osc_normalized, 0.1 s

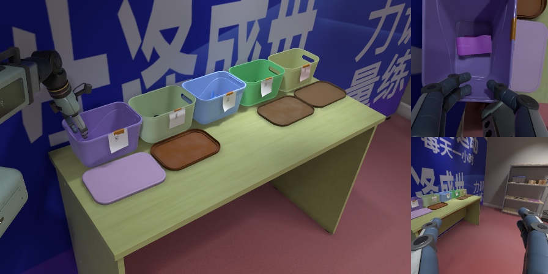R 634 -110 1049, 33 94 -7, 94 -32 10, 126, tips 0 -75 146, 12 74 147, -12 74 147. L 95 657 866, 17 18 -97, 73 -69 0, 25, tips 0 21 145, 12 -22 146, -12 -21 146. Camera 554 -231 1567, -8 80 -60, 99 14 6

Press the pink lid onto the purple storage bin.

[0.000, 0.000, 0.000, 0.000, 0.000, 0.000, -1.00, 0.000, 0.000, 0.000, 0.000, 0.000, 0.000, 0.000, 0.000, 0.000, -0.015, -0.023, 0.008, 0.000, 0.000, 0.000, 0.57, 0.000, 0.000, 0.000, 0.000, 0.000, 0.000, 0.000, 0.000, 0.000]
